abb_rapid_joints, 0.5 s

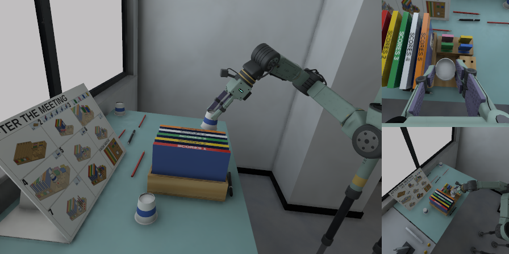R joints 73 104 -67 114 -90 80 41, 753 -85 994, 54 2 -84, 8 -100 3, 42. Torso joints 580. Base. Camera 813 675 1269, 2 -91 -41, -99 -7 10
MoveAbsJ [72.6,104.3,-67.3,113.7,-89.9,80.4,40.7], vmax, fine, tool0;
g_MoveTo 41.9;
Set_torso [580.0];
Set_base [0.0,0.0,0.0];

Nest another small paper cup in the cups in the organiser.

MoveAbsJ [71.2,101.4,-73.9,112.7,-92.0,79.3,43.1], vmax, fine, tool0;
g_MoveTo 41.5;
Set_base [0.2,-0.1,0.0];
